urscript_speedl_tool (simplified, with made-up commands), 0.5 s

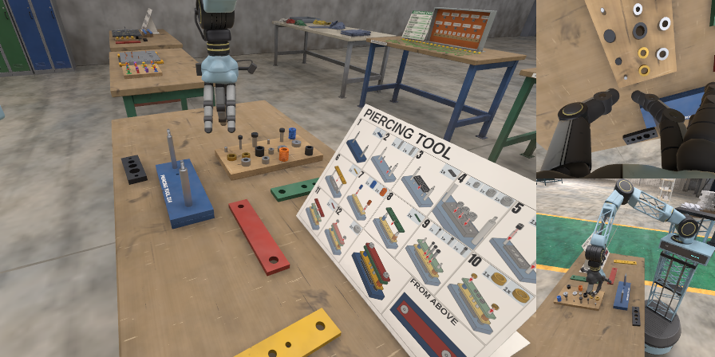R -130 328 863, 1 100 0, 5 0 -100, 20, tips 0 -23 176, 30 125 157, 0 20 178, -30 125 157. Base. Camera 471, 1 54 84, 100 -1 0

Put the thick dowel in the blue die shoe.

speedl(in_tool([0.002, 0.002, 0.114, -0.01, -0.01, -0.02]), a=5)
rq_move(221)
set_thumb([0.000, 0.000, 0.000])
set_index([0.000, 0.000, 0.000])
set_middle([0.000, 0.000, 0.000])
set_ring([0.000, 0.000, 0.000])
set_base([0.000, 0.000, 0.000])
